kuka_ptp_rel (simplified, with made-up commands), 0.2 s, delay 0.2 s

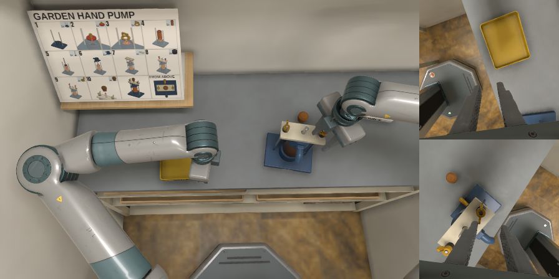R joints 133 32 -125 114 -59 70 133, 524 -166 1052, 0 0 -100, -93 -37 0, 44. L joints 103 44 -88 130 104 -93 -14, 451 179 1009, 0 0 -100, 98 -18 0, 31. Torso joints 654. Base. Camera 208 165 1916, 35 -1 -94, -2 -100 0

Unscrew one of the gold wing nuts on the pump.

R: PTP_REL {A1 -0.21, A2 0.11, A3 -1.12, A4 -2.01, A5 -0.06, A6 0.00, A7 -2.06}
R: GRIP(43.9)
L: PTP_REL {A1 0.08, A2 0.02, A3 0.06, A4 -0.05, A5 0.12, A6 -0.06, A7 -0.05}
SET_torso({t1 -1.0})
